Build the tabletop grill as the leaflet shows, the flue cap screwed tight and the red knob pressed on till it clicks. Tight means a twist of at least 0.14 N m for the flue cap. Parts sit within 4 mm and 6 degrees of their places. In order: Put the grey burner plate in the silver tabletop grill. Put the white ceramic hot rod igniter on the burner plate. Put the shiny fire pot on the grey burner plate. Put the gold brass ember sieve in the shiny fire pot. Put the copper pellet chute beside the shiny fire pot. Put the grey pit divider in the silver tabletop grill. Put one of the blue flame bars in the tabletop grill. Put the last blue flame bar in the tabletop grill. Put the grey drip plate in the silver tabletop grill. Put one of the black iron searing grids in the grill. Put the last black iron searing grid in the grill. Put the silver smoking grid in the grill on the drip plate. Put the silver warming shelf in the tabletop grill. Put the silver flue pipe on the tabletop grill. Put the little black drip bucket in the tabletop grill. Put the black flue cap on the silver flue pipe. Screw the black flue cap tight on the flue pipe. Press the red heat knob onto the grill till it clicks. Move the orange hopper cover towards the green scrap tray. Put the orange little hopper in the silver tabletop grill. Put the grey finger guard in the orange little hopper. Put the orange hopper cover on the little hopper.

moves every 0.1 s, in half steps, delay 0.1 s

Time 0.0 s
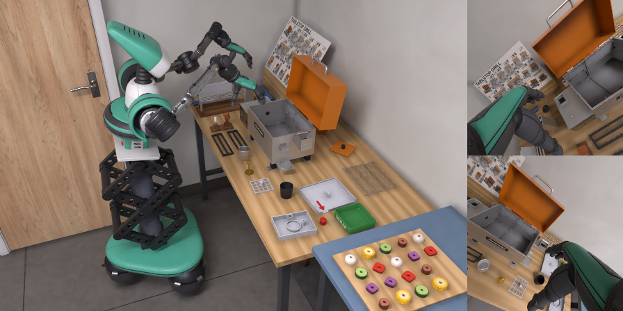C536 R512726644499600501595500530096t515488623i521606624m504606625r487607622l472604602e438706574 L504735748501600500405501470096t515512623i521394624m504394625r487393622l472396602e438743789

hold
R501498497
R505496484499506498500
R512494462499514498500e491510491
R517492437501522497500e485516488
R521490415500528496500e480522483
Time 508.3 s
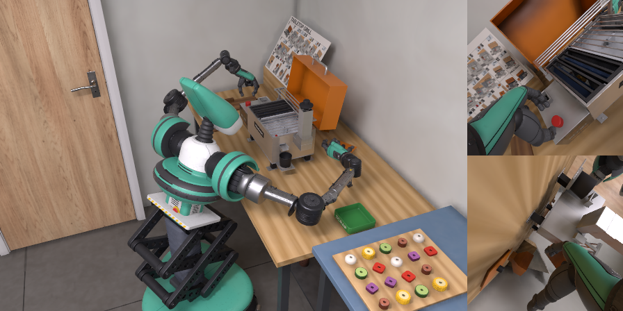C536 R614797665537511592407501537096t515488623i523606624m506606626r491540566l479539560e566785549 L515770749500600497401500485041t515481624i524426626m507425625r490460566l478461560e424772737

hold
hold
hold
R508498498502508499500t500503501i500492502m500497500
R520498496503516501500t500509502i500486502m500491500
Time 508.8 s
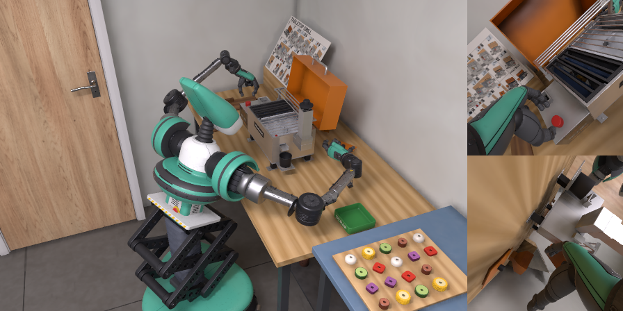C536 R614797665537511592407501537096t515488623i523606624m506606626r491540566l479539560e566785549 L515770749500600497401500485041t515481624i524426626m507425625r490460566l478461560e424772737

R534494491505526502500t500511501i500485501m500488500
R545488487505532502500t500511501i500489500m500489500
R550484483504536500500t500510500i500490500m500489500
R549482481506538499500t500510500i500489500m500489500
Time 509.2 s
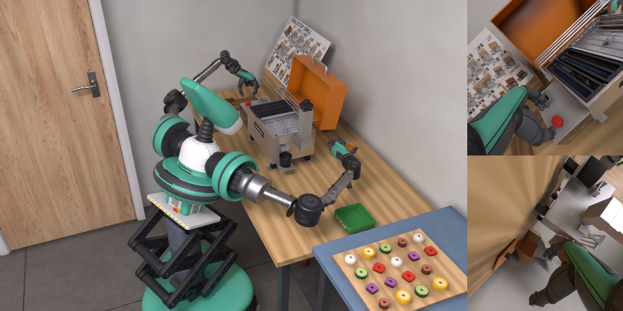C536 R621796663552508585415499552078t515499625i523590626m506595626r491540566l479539560e564784546 L515770749500600497401500485041t515481624i524426626m507425625r490460566l478461560e424772737

R549478477507538501500t500510500i500489500m500488500
R547478473507538501500t500510500i500489500m500488500
R548476470507538501500t500510500i500495500m500488500
R547476469507536501500t500509500i500496500m500494500
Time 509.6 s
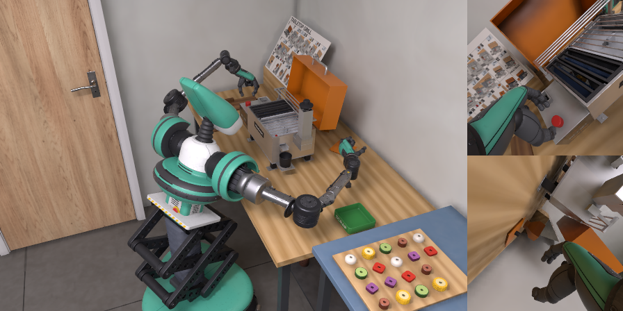C536 R633792658573505568432496573053t515511625i523577626m506581626r491540566l479539560e562782542 L515770749500600497401500485041t515481624i524426626m507425625r490460566l478461560e424772737

R546476467505536502500t500499499i500498499m500499499
R545478465504536503500t500508498i500493498m500494498r499500499l500500499
R540484468504532503500t500501500i500499500m500498500r499500500l501500500
R533492472502526504500t500504500
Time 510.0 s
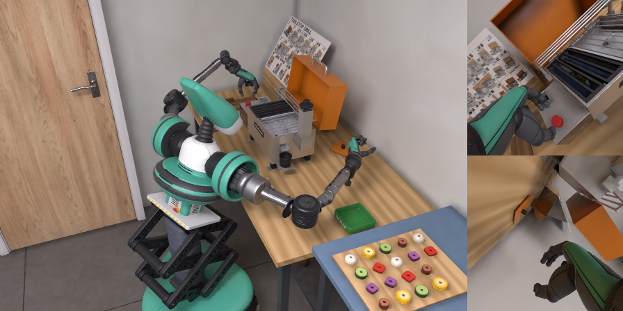C536 R643787651588504547453492588041t515517624i523571625m506574625r490540566l479539560e561780540 L515770749500600497401500485041t515481624i524426626m507425625r490460566l478461560e424772737

R528496476502524504500t501510499i500497500m500496499r500500499l500500499
R534498475502528508500t500502500i501500500m500499500r501500500l500500501e501534506
R540510472500532513500i500501500m500501500l500500501e504542512
R535514481495528521500r500500501l500500501e510530519 Le497494499
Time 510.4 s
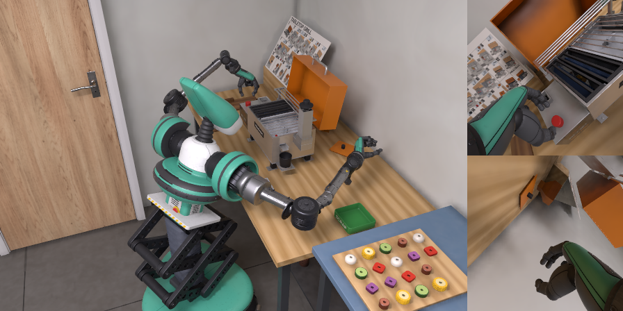C536 R651787644595507529472489595029t516526624i523569625m506569624r490540565l479539559e560784540 L514770749500600497401500485041t515481624i524426626m507425625r490460566l478461560e424772737

R527518495493522526500i500502500e516516526
R513516507493514533500
R502518512494508535500
R496514514495504537500
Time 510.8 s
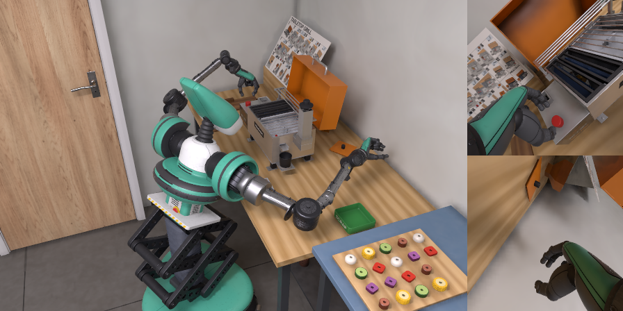C536 R657791642596526513489490599035t515522624i524572625m506572625r490540566l478539560e563788545 L514770749500600497401500485041t515481624i524426626m507425625r490460566l478461560e424772737

R492518511495504539500
R489520508495502537500
R485524510495500537500
R481522515495498537500
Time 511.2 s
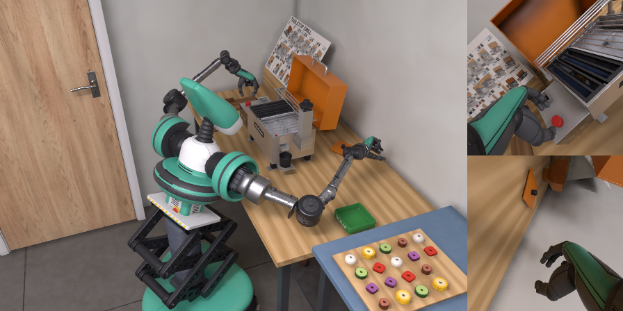C536 R655796644586551509494493600035t515522624i524572625m506572625r490540566l478539560e566789551 L515770749500600497401500485041t515481624i524426626m507425625r490460566l478461560e424772737

R477520517495496537500
R474516518492492536500
R470512520492490536500
R468506521492488536500
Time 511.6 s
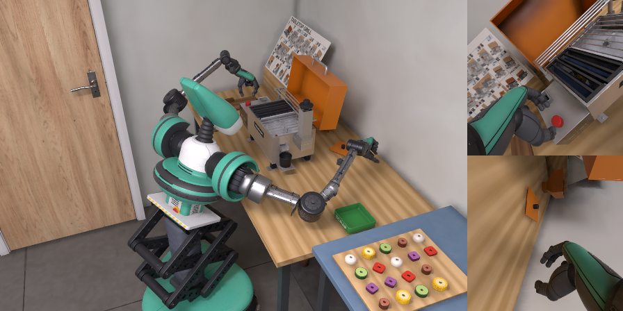C536 R650801648570571508492496600035t515522624i524572625m506572625r490540566l478539560e569791558 L515770749500600497401500485041t515481624i524426626m507425625r490460566l478461560e424772737

R470502520494486535500
R470496520497484533500
R469492523499482532500
R466488534502480530500
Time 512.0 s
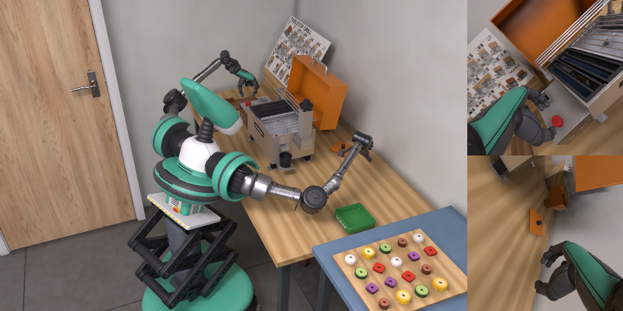C536 R642802653546588511481498598035t515522624i524572625m506572625r490540566l478539560e573790570 L515770749500600497401500485041t515481624i524426626m507425625r490460566l478461560e424772737

R465488550505480531500
R468496573507484526500
R471506592508490519500
R473514603505494509500 L500500500
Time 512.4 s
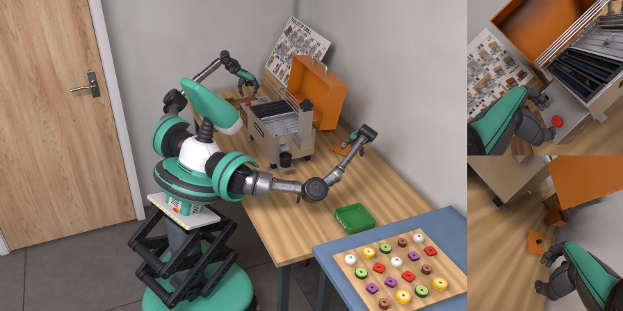C536 R634801665526595519470489595035t515522624i524572625m506572625r490540566l478539560e575789585 L515770749500600497401500485041t515481624i524426626m507425625r490460566l478461560e424772737

R476518601e497494567
R481518584499500498500e497492554
R485514562499502498500
R491508534
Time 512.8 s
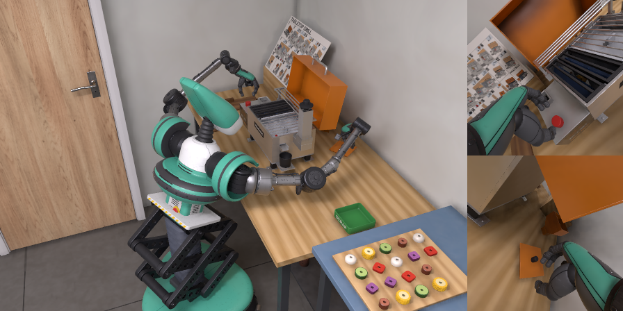C536 R629805683523595520469488594035t515522624i524572625m506572625r490540566l478539560e574788595 L515770749500600497401500485041t515481624i524426626m507425625r490460566l478461560e424772737

R498500513
hold
hold
hold
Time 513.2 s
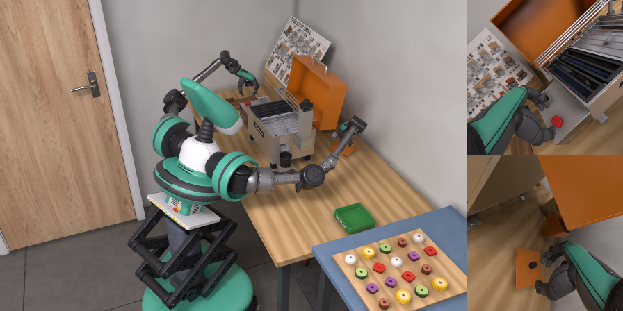C536 R628806687524595520469488594035t515522624i524572625m506572625r490540566l478539560e574788598 L515770749500600497401500485041t515481624i524426626m507425625r490460566l478461560e424772737

R497506508499502498500
R496510518
R493516529500500496500
R492520536499500494500
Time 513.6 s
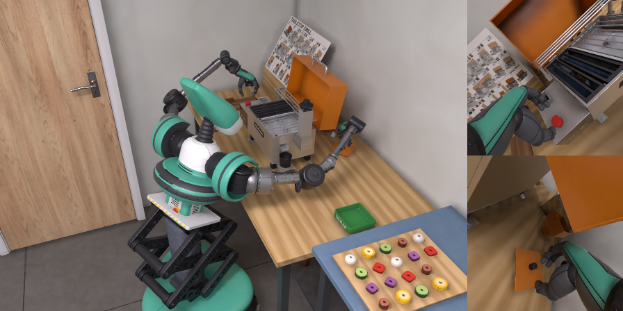C536 R628807690525595519470489595035t515522624i524572625m506572625r490540566l478539560e573788599 L515770749500600497401500485041t515481624i524426626m507425625r490460566l478461560e424772737

R492526531
R494526519499502498500
R497528508
R498526505
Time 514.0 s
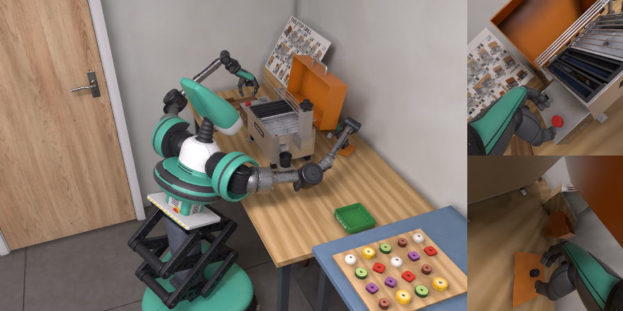C536 R627813695527595518470491595035t515522624i524572625m506572625r490540566l478539560e572791603 L515770749500600497401500485041t515481624i524426626m507425625r490460566l478461560e424772737

R499522503
R499516503
hold
hold
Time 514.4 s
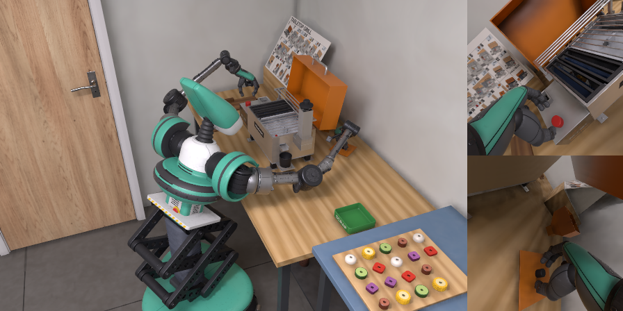C536 R626817696527594518470490595035t515522624i524572625m506572625r490540566l478539560e572792603 L515770749500600497401500485041t515481624i524426626m507425625r490460566l478461560e424772737

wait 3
R499502498t500505500i500496500m500495500
R499504498
Ri500496500
Rt500504500i500496500m500495500
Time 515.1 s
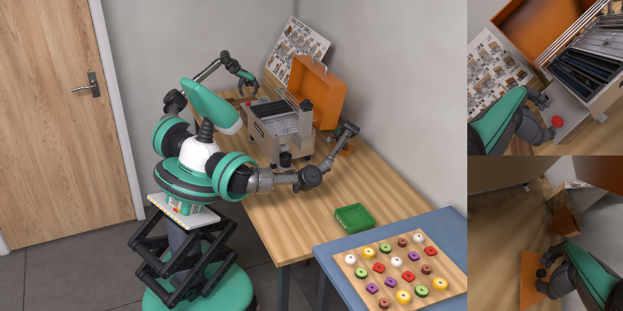C536 R626817696527594518470490595028t515526624i524569625m506568625r490540566l478539560e572793602 L515770749500600497401500485041t515481624i524426626m507425625r490460566l478461560e424772737

Ri500496500
Rt500504500i500496500m500495500
R502494499t500504500i500496500m500495500
R501490497t500504500i500496500m500495500
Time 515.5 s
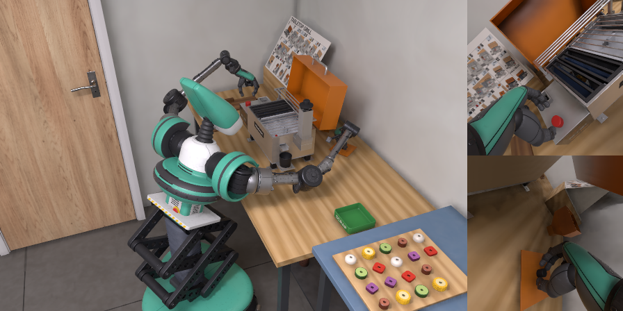C536 R626817696527594518470490595019t515529624i524564625m506563625r490540566l478539560e572792602 L515770749500600497401500485041t515481624i524426626m507425625r490460566l478461560e424772737

R500486496t500504500i500495500m500495500
R502488495t500504500i500495500m500495500
Rt500504500i500495500m500501500
R499496498t500502499i499499499m500499499
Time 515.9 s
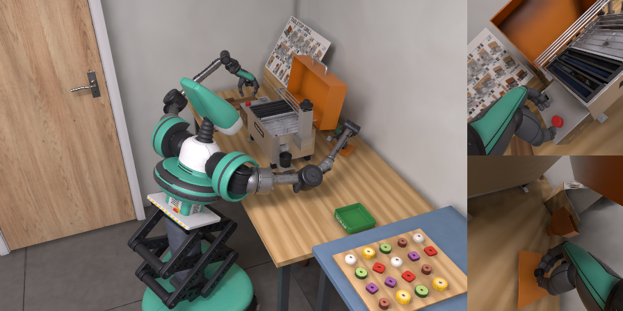C536 R627815695527594518470490595010t515533624i524560626m506557625r490540566l478539560e572792602 L515770749500600497401500485041t515481624i524426626m507425625r490460566l478461560e424772737

Rt501506498i499498499m500498499r500500498l501500498
Rt501507498i499498499m500496499r500500497l501500497
Rt501505498
Rt500504499i500497499m500495498r500500497l501500497
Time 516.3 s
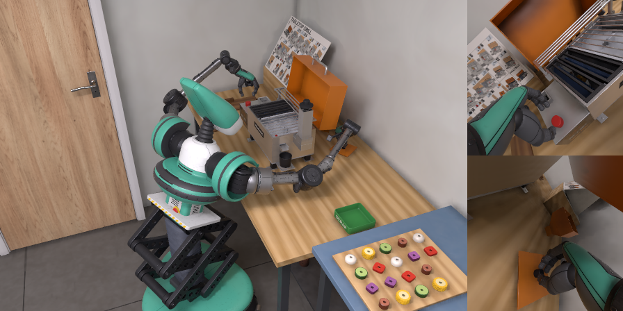C536 R627815695527594518470490595006t515537623i523558625m506558625r490540564l479539558e572792602 L515770749500600497401500485041t515481624i524426626m507425625r490460566l478461560e424772737

Rt500504499m500496498r500500497
Rt500504499m500495498l500500498
Rt501502499i500499500m500497498
Rt500495501i500505501m500504500r500500502l500500501
Rt500487502i501512501m500511500l500500502
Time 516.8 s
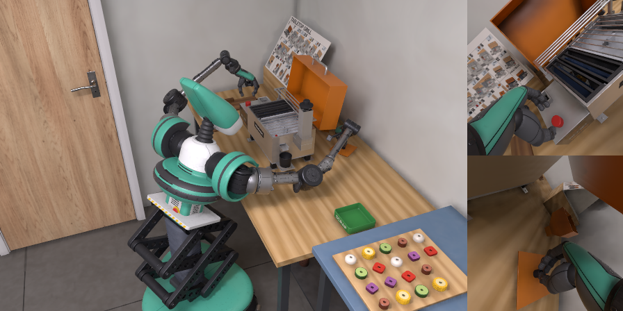C536 R627815695527594518470490595003t515539622i524557625m506556624r490540561l479539555e572791602 L515770749500600497401500485041t515481624i524426626m507425625r490460566l478461560e424772737

Rt500484502i501513501m500514501
Rt500486501i500509500r500500502l500500502
Rt500493500r500500502
Rt500498500r500500502l500500502
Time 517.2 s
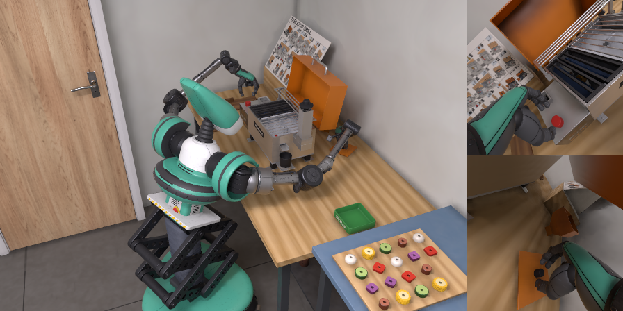C536 R627815695527594518470490595031t515523624i524569625m506570625r490540564l479539558e572792602 L515770749500600497401500485041t515481624i524426626m507425625r490460566l478461560e424772737

Rr500500502
R501502502499498503500t500501500
R502508504494496505500r500501501
R502512504490492507500
R500514504489492508500
